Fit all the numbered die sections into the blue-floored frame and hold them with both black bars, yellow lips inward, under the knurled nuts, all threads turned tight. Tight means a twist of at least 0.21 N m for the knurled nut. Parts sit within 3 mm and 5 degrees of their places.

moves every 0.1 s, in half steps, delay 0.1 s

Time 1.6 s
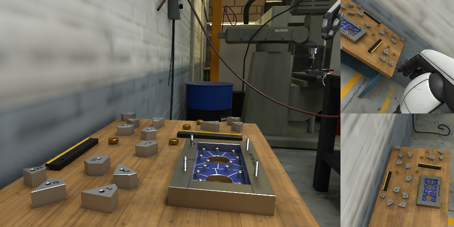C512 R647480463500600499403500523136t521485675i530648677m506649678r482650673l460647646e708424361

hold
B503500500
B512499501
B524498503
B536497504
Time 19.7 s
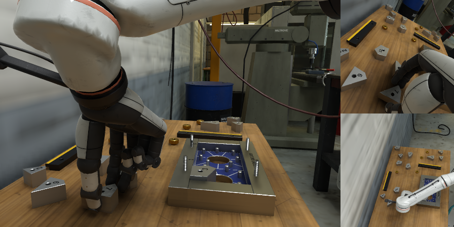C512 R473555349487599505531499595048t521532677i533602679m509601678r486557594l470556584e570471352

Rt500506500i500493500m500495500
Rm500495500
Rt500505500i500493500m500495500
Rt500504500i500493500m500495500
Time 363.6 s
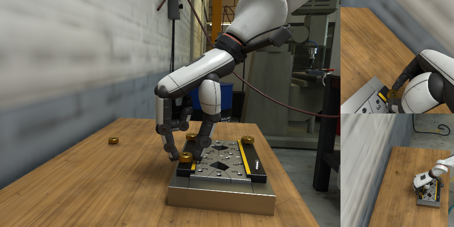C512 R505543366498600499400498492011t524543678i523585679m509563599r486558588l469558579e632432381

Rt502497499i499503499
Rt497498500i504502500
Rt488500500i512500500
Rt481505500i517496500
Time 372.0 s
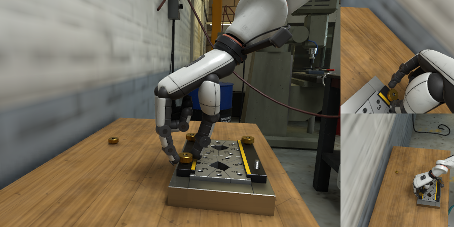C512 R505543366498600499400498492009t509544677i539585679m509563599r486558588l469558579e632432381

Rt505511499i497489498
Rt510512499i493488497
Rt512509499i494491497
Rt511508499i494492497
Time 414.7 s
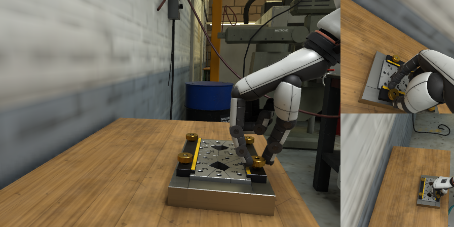C512 R538543360498600501410498543002t508550677i536582678m510563598r486559589l470558580e656435390

Rt515511497i492491496
Rt514513496i493489496
Rt512515496i495488496
Rt509515495
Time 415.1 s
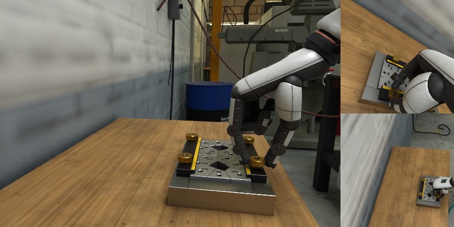C512 R538543360498600501410498543009t519545678i526587678m510563598r486559589l470558580e656435390

Rt503500499i498501500
Rt501497499i499504500
Rt499497500i500504500
Rt493499500i506502500
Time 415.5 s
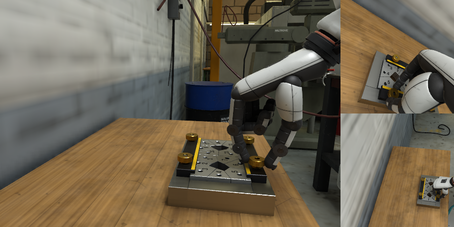C512 R538543360498600501410498543011t524543677i522589678m510563598r486559589l470558580e656435390

Rt486503500i513499500
Rt483507500i517494500
Rt487509500i513492500
Rt496510499i505491499
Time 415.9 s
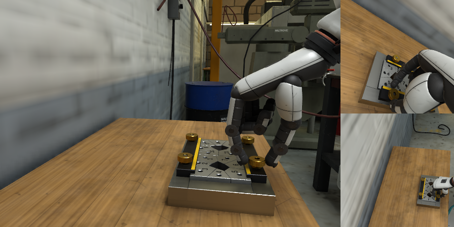C512 R538543360498600501410498543010t510545677i535589678m510563598r486559589l470558580e656434390

Rt505512499i497489498
Rt509513498i493488496
Rt511509499i495492497
Rt511508499i495493497
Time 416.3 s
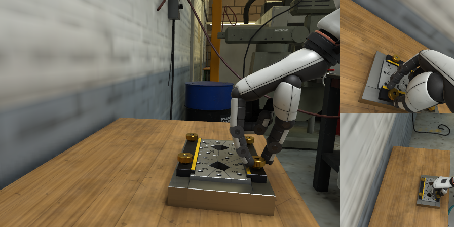C512 R538543360498600501410498543000t506552677i538580678m510563598r486559589l470558580e656435390

Rt512508498i495493497
Rt513508498i494493497
Rt513509497i493492496
Rt514510497i493491496
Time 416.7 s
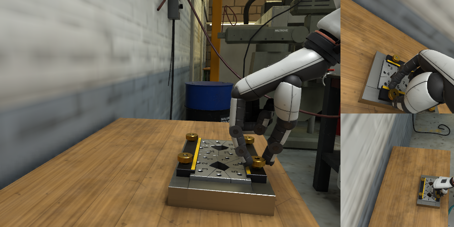C512 R538543360498600501410498543002t510550677i535583678m510563598r486559589l470558580e656435390

Rt514512496i493490496
Rt513513496i494489496
Rt512514496
Rt506501499i497501500
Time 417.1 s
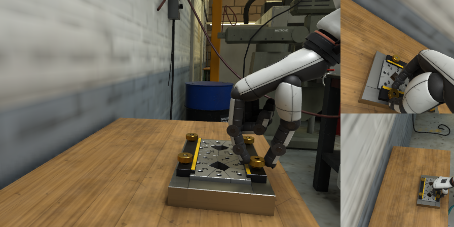C512 R538543360498600501410498543009t519545677i525587678m510563598r486559589l470558580e656434390

Rt504499499i498503500
Rt502497499i499504500
Rt497498500i503503500
R501500502t489501500i511500500
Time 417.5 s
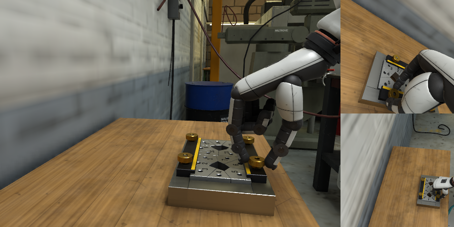C512 R538543360498600501410498543012t524543677i522590678m510563598r486559589l470558580e656435390

Rt483506500i516495500
Rt483509500i515492500
Rt491510499i507491499
Rt501510499i499490498
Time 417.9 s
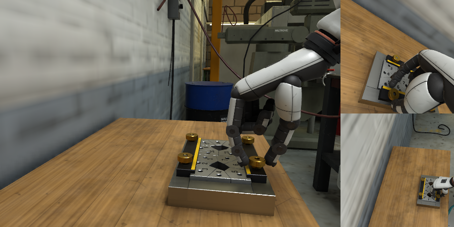C512 R538543360498600501410498543007t507547677i538587678m510563598r486559589l470558580e656434390

Rt508512499i494488497
Rt510513499i494489497
Rt511509499i495492497
Rt512508499i495492497
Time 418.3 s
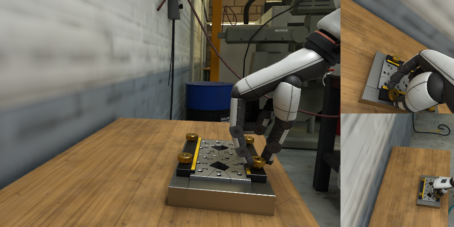C512 R538543360498600501410498543000t506552677i538580678m510563598r486559589l470558580e656434390

Rt513508498i494492497
Rt514508497i493492496
Rt515510497i492492496
Rt516511497i493491496
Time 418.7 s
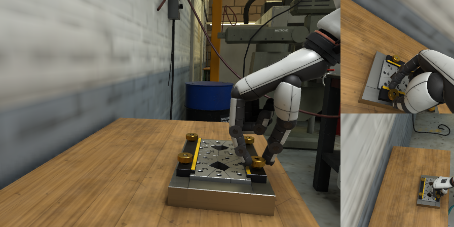C512 R538543360498600501410498543003t509549677i534584679m510563598r486559589l470558580e656435390

Rt515513496i494489496
Rt512515496i495487496
Rt509515495
Rt503499499i498502500
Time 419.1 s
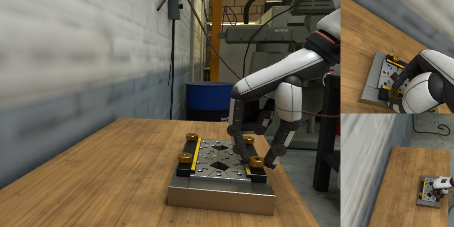C512 R538543360498600501410498543009t522545678i524587678m510563598r486559589l470558580e656435390

Rt501497499i499504500
Rt498497500i501504500
Rt492499500i508502500
Rt485503500i515498500
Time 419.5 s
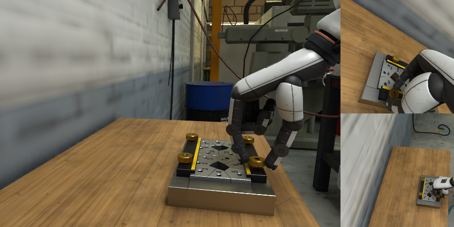C512 R538543360498600501410498543012t524543677i521590678m510563598r486559589l470558580e656435390

Rt483508500i517493500
Rt488510500i511491500
Rt497510500i502491499
Rt506512498i495489497
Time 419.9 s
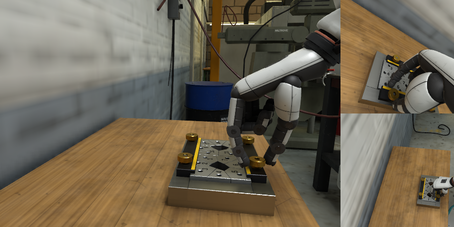C512 R538543360498600501410498543004t505548677i540585679m510563598r486559589l470558580e656434390

Rt510512498i493488496
Rt511508499i495492498
Rt511508499
Rt512508498i495493497
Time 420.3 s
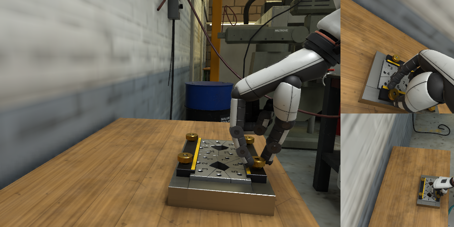C512 R538543360498600501410498543000t506552677i537580678m510563598r486559589l470558580e656435390

Rt513508497i494493496
Rt514509497i492492496
Rt514510497i492491496
Rt514512496i493490496
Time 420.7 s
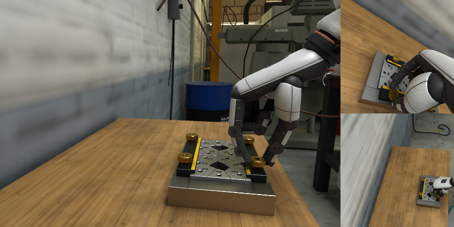C512 R538543360498600501410498543005t512548677i532584678m510563598r486559589l470558580e656435390

Rt513514496i495489496
Rt511515496
Rt505501500i497501500
Rt504498499i499504500
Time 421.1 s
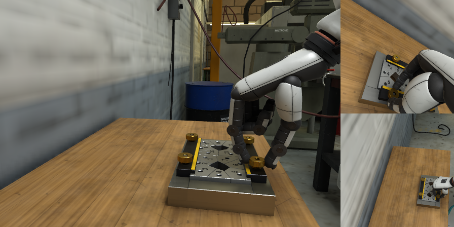C512 R538543360498600501410498543009t521545677i523587678m510563598r486559589l470558580e656435390

Rt502498499i499504500
Rt496499499i505502499
Rt487502500i512499500
Rt482506500i516495500
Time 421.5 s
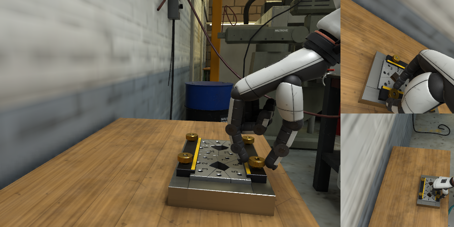C512 R538543360498600501410498543013t523542677i523591678m510563598r486559589l470558580e656434390

Rt484509500i514492500
Rt494510500i506491500
Rt503511499i498490498
Rt510513499i494488497
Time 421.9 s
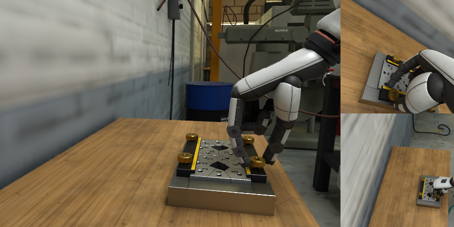C512 R538543360498600501410498543002t504550677i541584678m510563598r486559589l470558580e656434390

Rt512509499
Ri495491497
Rt512509498i494492497
Rt513509498i493492497
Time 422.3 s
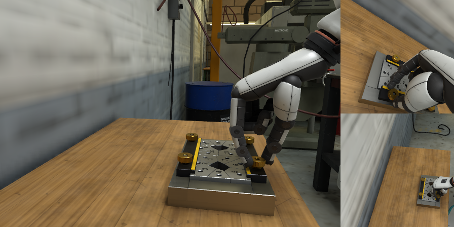C512 R538543360498600501410498543000t507551677i538581678m510563598r486559589l470558580e656435390

Rt514509497i493492496
Rt515510497i492491496
Rt515512496i493490496
Rt513514496i493488496
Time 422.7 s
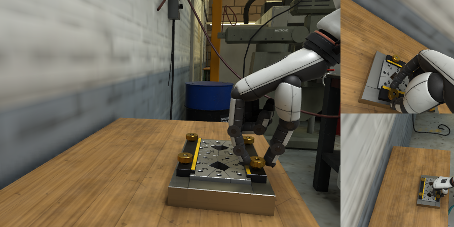C512 R538543360498600501410498543008t515546678i529586679m510563598r486559589l470558580e656435390

Rt510515496
Rt505502499i497500499
Rt502499499i499503500
Rt502497499i500504500
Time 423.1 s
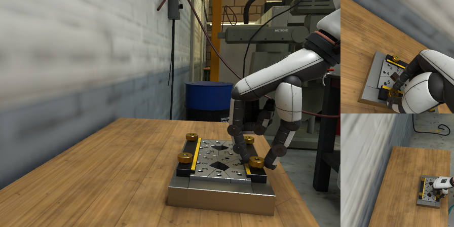C512 R538543360498600501410498543010t523544678i522588678m510563598r486559589l470558580e656435390

Rt498498500i502503500
Rt491500500i509501500
Rt484505500i515496500
Rt483509500i516492500
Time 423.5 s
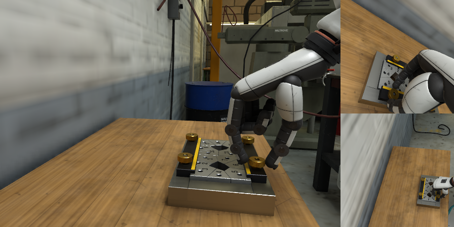C512 R538543360498600501410498543013t518542677i528591678m510563598r486559589l470558580e656434390

Rt490509499i510492499
Rt500510499i501491498
Rt508512498i495489497
Rt510513498i493488497
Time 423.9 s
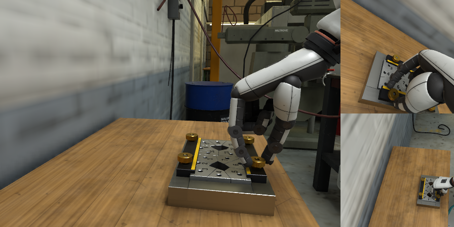C512 R538543360498600501410498543000t505551677i541582678m510563598r486559589l470558580e656434390

Rt511509499i495492498
Rt511508499i495493497
Rt512508499i494493497
Rt513509498i493493497
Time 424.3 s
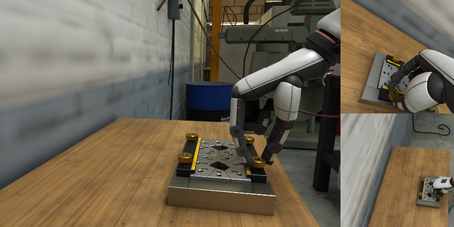C512 R538543360498600501410498543000t508551677i536581678m510563598r486559589l470558580e656435390

Rt514509497i493492497
Rt515511496i493491496
Rt514512496i494490496
Rt513514496i495489496
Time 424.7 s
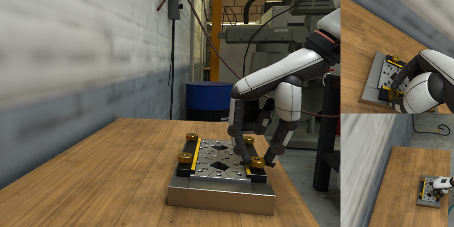C512 R538543360498600501410498543008t516546677i528586678m510563598r486559589l470558580e656435390

R500500500
Rt505500499i497501500
Rt503498499i498504500
Rt501497499i500504500
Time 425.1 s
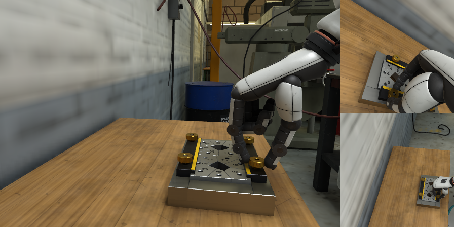C512 R538543360498600501410498543011t523544677i522588678m510563598r486559589l470558580e656434390

Rt494499500i506502500
Rt486503500i513499500
Rt482507500i517494500
Rt486510500i513492500
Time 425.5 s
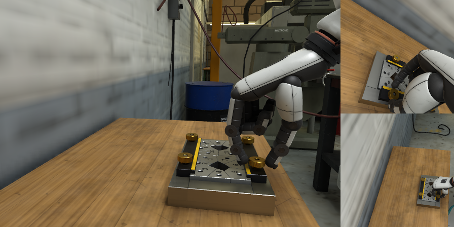C512 R538543360498600501410498543013t517542677i528591678m510563598r486559589l470558580e656434390

Rt496510500i505491499
Rt505511499i497489498
Rt510513498i493488496
Rt511509499i494491498
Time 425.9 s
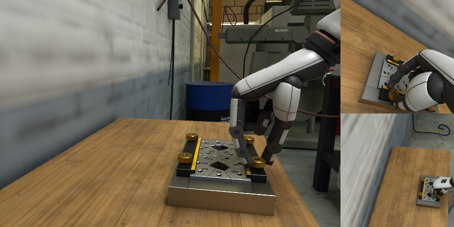C512 R538543360498600501410498543000t506552677i539580678m510563598r486559589l470558580e656434390

Rt512509499i495492497
Rt512508498i494492497
Rt513509497i493492496
Rt515510497i493492496
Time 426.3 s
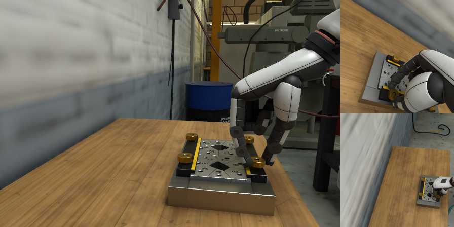C512 R538543360498600501410498543002t508549677i535583679m510563598r486559589l470558580e656434390

Rt515511497i493491496
Rt514513496i493490496
Rt512514496i494488496
Rt510515495
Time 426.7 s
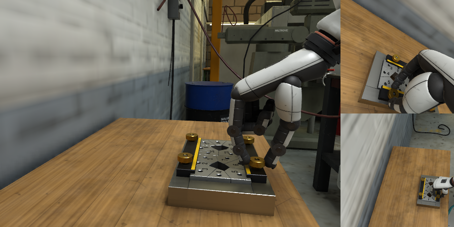C512 R538543360498600501410498543008t518545678i527587679m510563598r486559589l470558580e656434390

Rt504501499i497500500
Rt502498499i498503500
Rt501497499i499504499
Rt497498499i504503499
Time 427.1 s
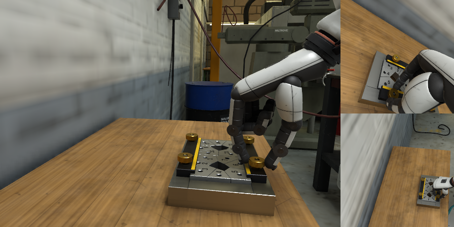C512 R538543360498600501410498543012t524543677i522589679m510563598r486559589l470558580e656434390

Rt489501500i510501500
Rt483506500i516496500
Rt483509500i515492500
Rt491510500i508491500
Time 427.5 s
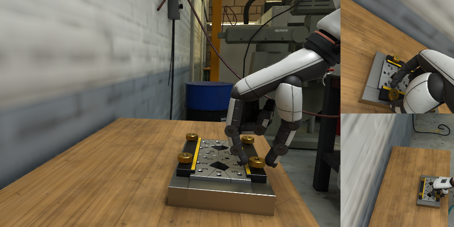C512 R538543360498600501410498543010t510545677i535589678m510563598r486559589l470558580e656434390

R501500502t502511500i500490499
Rt509512499i494488497
Rt511512498i494489496
Rt511508499i495493498
